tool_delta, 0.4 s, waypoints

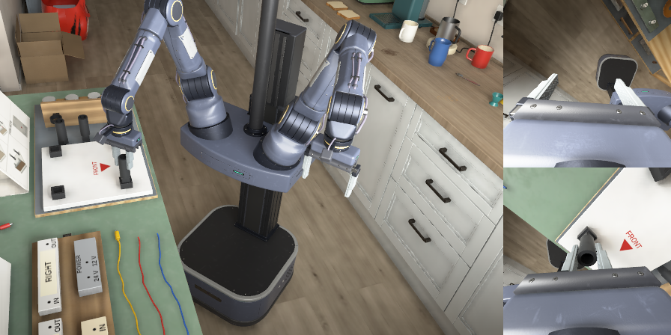R -306 921 1113, 0 100 0, -94 0 35, 31. L 264 765 906, 0 100 0, -86 0 52, 110. Base. Camera 1879, 6 63 78, 100 -9 0

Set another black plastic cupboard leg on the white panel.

R500501513500500500489 L500500500500500500500 B500500500
